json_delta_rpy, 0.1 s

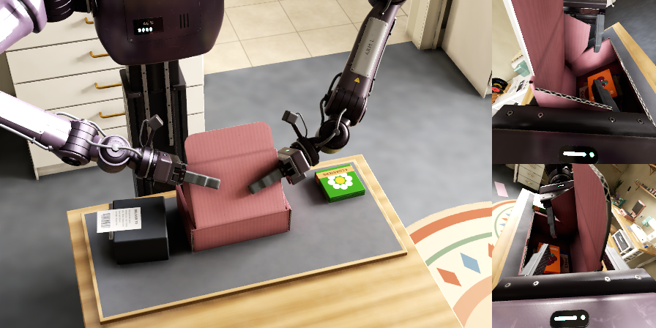R 427 30 1043, 29 91 -30, 82 -8 56, 80. L 440 114 1015, 21 -94 -27, -79 -1 -61, 60. Base. Camera 1502 -222 2151, -69 21 -69, 28 96 2

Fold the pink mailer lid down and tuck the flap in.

{"right": {"position": {"x": -10.0, "y": 5.7, "z": 17.4}, "rotation": {"roll": -3.3, "pitch": 2.3, "yaw": -2.6}}, "left": {"position": {"x": -0.4, "y": -0.4, "z": 0.2}, "grip": 0.52}}
